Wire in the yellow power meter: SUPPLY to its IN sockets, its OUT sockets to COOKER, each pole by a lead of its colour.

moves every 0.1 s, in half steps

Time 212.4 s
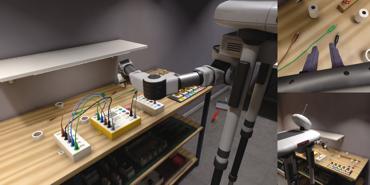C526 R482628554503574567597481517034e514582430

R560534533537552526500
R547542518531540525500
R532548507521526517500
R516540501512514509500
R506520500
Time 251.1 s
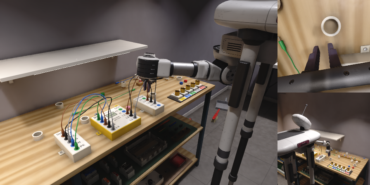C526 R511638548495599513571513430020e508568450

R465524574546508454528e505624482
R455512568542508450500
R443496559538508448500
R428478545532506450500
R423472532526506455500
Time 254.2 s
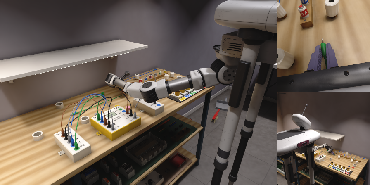C526 R488647576558557558571500430012e512605474

hold
R506494498498500504500
R518474493496500508500
R537460482491500514500
R563464467483500525500
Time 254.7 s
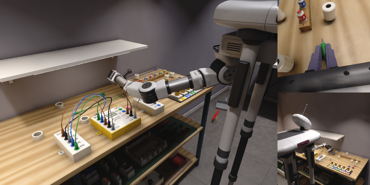C526 R492643575554563556571502430011e511602467

R580476450478498533500
R585484436476496541500
R573484425470494545500
R548476420464494548500
R524468419458494548500
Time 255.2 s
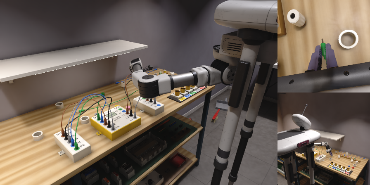C526 R510638558522590538572512432011e509582446

R504462422454494546500
R492462424450494542500
R489466426446496541500
R489472430444498539500
R493478438444498539500
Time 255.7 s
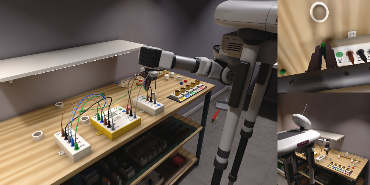C526 R510629538483598495571508430011e510552453

R498482446448498536500
R498488454453500532500
R492498460465500524500
R484510465479500515500
R483514473488500509500
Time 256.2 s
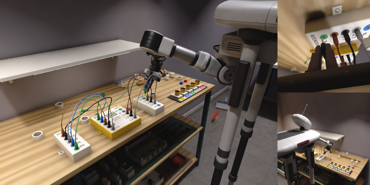C526 R508628526460583461570501429011e512542468

R491508486
hold
hold
hold
hold
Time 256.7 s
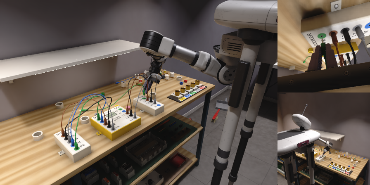C526 R507629524459582460570500429011e512542468

hold
R498504500
R498508500
R500512502
R500512502
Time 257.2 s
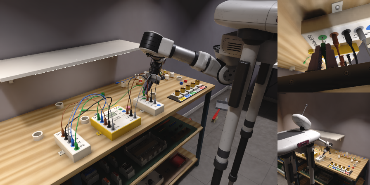C526 R507631524459582460570500429011e512543468

R500512500
R500512500
R500512500
R500516502
R500520502
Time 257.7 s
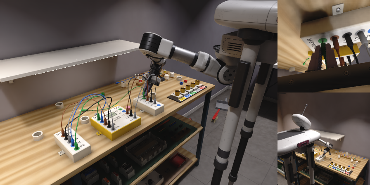C526 R507633524459581459570500429011e512545469

R500516502
R500516502
R500520502
R500522502
R500526502
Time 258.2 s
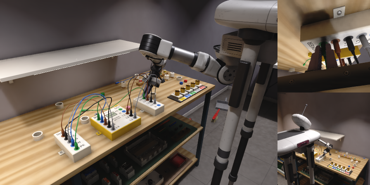C526 R507635524458581459570500429011e511546471

R500522502
R498502502500500500500
R500502502502500498500
hold
hold
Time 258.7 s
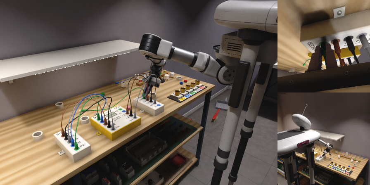C526 R506636524458581459571500429011e511546471

hold
hold
R500500502502502498500
hold
R500500502502500498500
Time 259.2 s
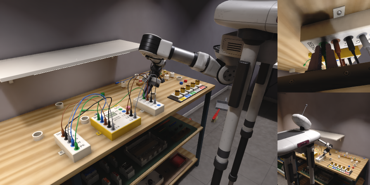C526 R506636524458581459570500429011e511546470

hold
hold
R500500502502500500510
R500500502502500500508
hold
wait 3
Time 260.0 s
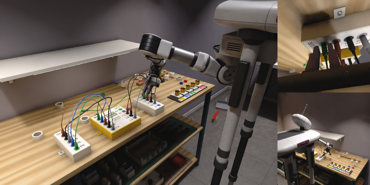C526 R506636524459582460570500429019e511546470

hold
hold
R506488504
R515470513
R525460525
R534462534
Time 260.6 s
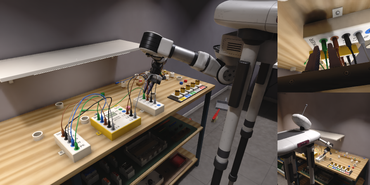C526 R509630527459582460570501429019e512543471

R540470540
R546478548
R540488540
R523494521
hold
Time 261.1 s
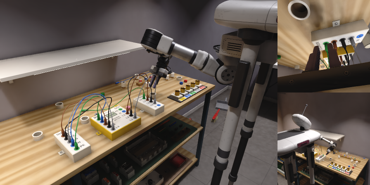C526 R519625536459582460570500429019e514542482

hold
hold
B500499500
B501497500
B501493500
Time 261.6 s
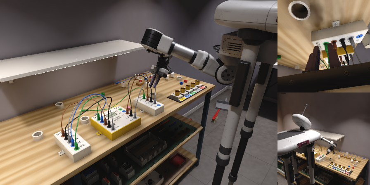C526 R520625537459582460570500429019e514542482

B501489500
B502485500
R500500500 B503481500
B503477500
B503474500
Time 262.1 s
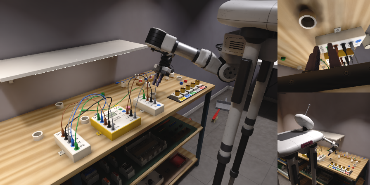C526 R524625543459582460570500429019e519542489

B504471500
B505469500
B505466500
B505463500
B505461500
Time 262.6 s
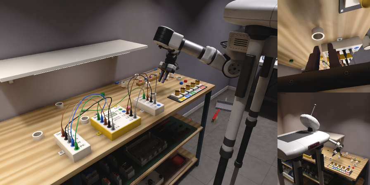C526 R537625559459582460570500429019e530542502

B506459500
B506458500
B506456500
B506455500
B507454500
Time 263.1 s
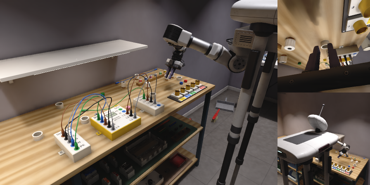C526 R551625577459582460570500429019e544542520

B507455500
B506455500
B506455500
B506455500
B506456500
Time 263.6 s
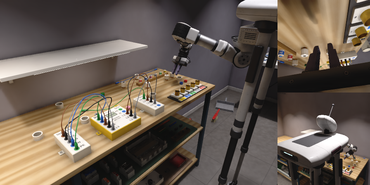C526 R566625596459582460570500429019e559542540

B506458500
B506459500
B506461500
B505464500
B505466500
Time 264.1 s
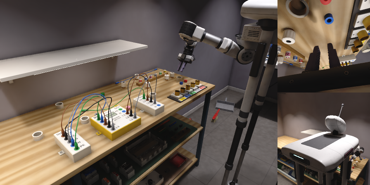C526 R579625613459582460570500429019e572542557

B504469500
B504472500
B503475500
B503478500
B503482500
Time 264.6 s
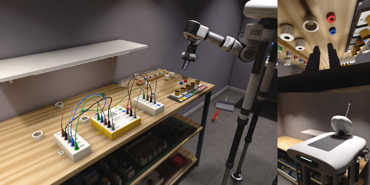C526 R586625623459582460570500429019e581542568

B502486500
B501490500
B501493500
hold
hold
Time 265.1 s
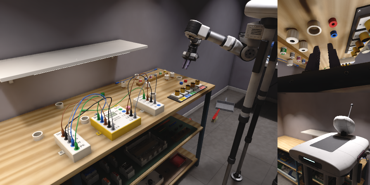C526 R590625627459582460570500429019e584542572

hold
hold
hold
hold
hold
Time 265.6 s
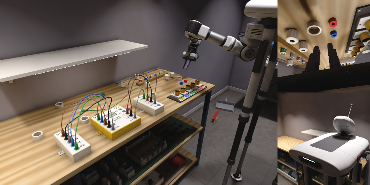C526 R589625627459582460570500429019e584542572

R490494508508500498500
R479490521518498495500
R464494538532496491500
R452504552541494486500
R439510563551492480500
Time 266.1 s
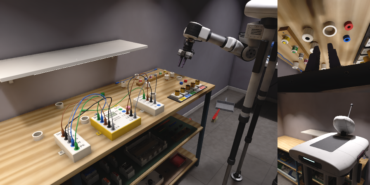C526 R581625636467593481573512433019e582544564

R433512571557490475500
R431512573559488473500
R431514575559488471500
R429514575559488469500
R431514575557488467529
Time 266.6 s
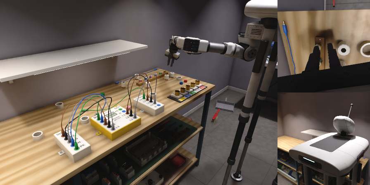C526 R564627653490597524583522449019e578563549

R431514573557488467500
R433516575554488465500
R433518573554488461500
R435520573552490460500
R439522567546492462500
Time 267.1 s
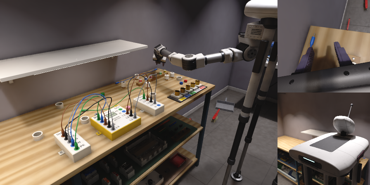C526 R544631674516570570594510468048e579591552

R449526558540494466500
R464538542529496477500
R479544527519498485500
R493530514510500492500
hold
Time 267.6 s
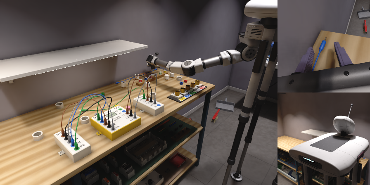C526 R537639682525551582596500471048e583605566

hold
hold
R500504508500500500481
R501510516500502500500
R501516528500504500500
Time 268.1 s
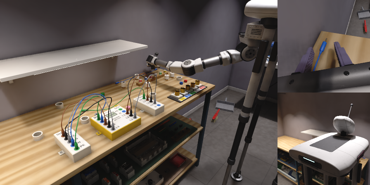C526 R537640684526551582595500470041e583605568

R500520534500506502500
R499522532
R501522522500502500500
R500522510
R500520504
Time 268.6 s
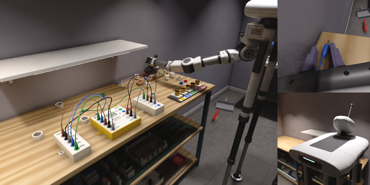C526 R538645690528551581595500467029e585605579

R502516502
R502512502
hold
hold
R500506500498500500471
hold
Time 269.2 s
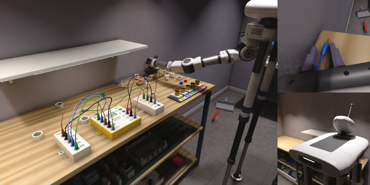C526 R538647690528551581595500468029e586606580

hold
hold
hold
hold
R498504500500500502500
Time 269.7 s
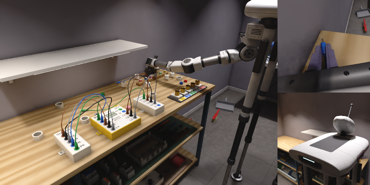C526 R538647690528551581595500467012e586605580

R498484496502500502500
R497460488506500502500
R497430476516502503500
R496414464524504503500
R492406456530506503500
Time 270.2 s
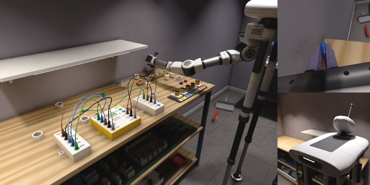C526 R537632684528541587594507466012e584606570

R490404452534506504500
R484406451538506506500
R478410453542506508500
R468418457547506510500
R456426462549504512500
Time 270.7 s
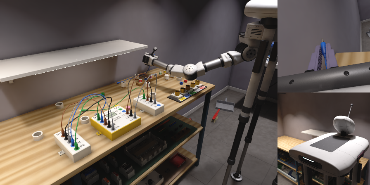C526 R532610672531513594591524467012e584610560

R445434473551504514500
R441438483549502514500
R452434492543498516500
R464424500535494518500
R482416503525492519500
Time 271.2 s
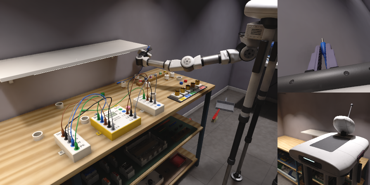C526 R519592668531478592586548482012e583601576

R498414504515488515500
R508412498507484516500
R516406489501478518500
R519406479495472520500
R520414461491466522500
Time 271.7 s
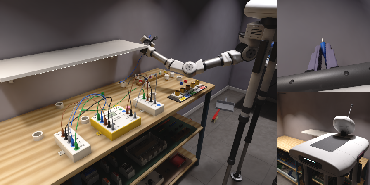C526 R522566665516480597577564501012e583606561

R515428443485462527500
R509448428481460527500
R502464418477462523500e508462375
R496478408477466517500e514448375
R493486398476470509500e523446383
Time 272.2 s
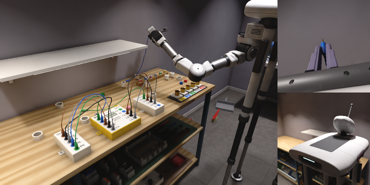C526 R522555644484499599560579511012e585600529

R491494392480476499500e531454394
R491500392484478491500
R495508392485480487500
R501514392485482483500
R509518391483484483500
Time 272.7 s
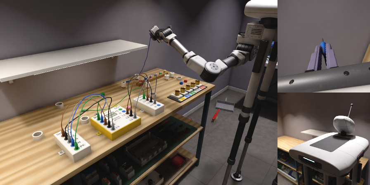C526 R522557615466516593566574511012e595590504

R517524395479484485500
R527528401475484487500
R534532406472484491500
R538538410466484496500
R540542414462486496500
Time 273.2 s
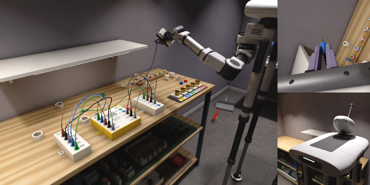C526 R530566589455542579571571503012e612580485

R542544420458488496500
R541548424456492496500e556438465
R535552426454494496500e551436474
R529556429452496496500
R523560431450498494500
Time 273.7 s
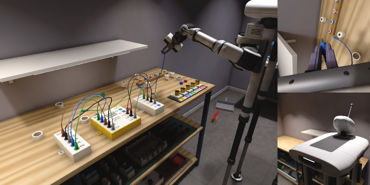C526 R539579570452571552573565480012e627565476

R515564433450500492500
R503568436451500490500
R495572438451498490500
R487572437453498490500
R483572435453498490500
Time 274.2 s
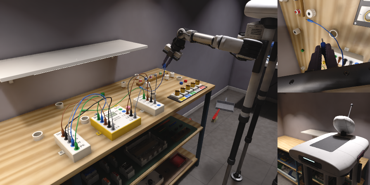C526 R538598553459590516578544456012e627553478

R479572431455498490500
R479568425457498490500
R478564419462498492500
R482558415464500492500
R486554409464500494500
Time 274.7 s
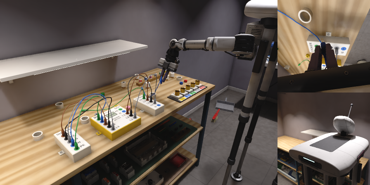C526 R533614534466593485581521446012e621548483

R488548404466500494500
R489544402470502495500
R490538406476502495500
R488532418482502497500
R487528437486502499500
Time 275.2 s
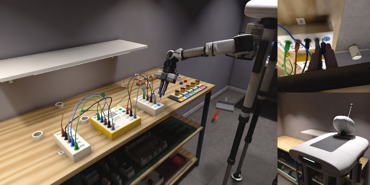C526 R530626508470587461581502442012e620549484

R486522455492500498500
R487516471496500498500
R493508486498500500500
hold
hold
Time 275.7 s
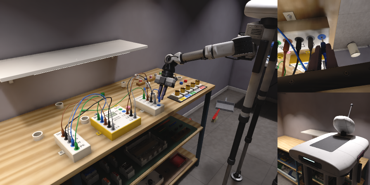C526 R528629502470586458581500442012e620551483

hold
hold
hold
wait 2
R498500500
R496502500
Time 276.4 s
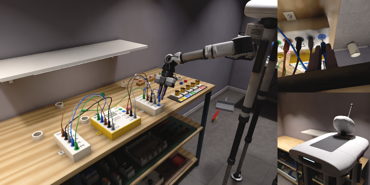C526 R527629502470586459581500442012e620551483

R496506500
R496510500
R498512500
R500512500
R500512500
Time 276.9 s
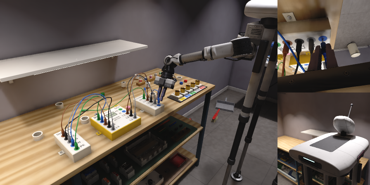C526 R527631502470586458581500442012e619552484

R500514500
R500518502
R500518502
R500516502
R500516502
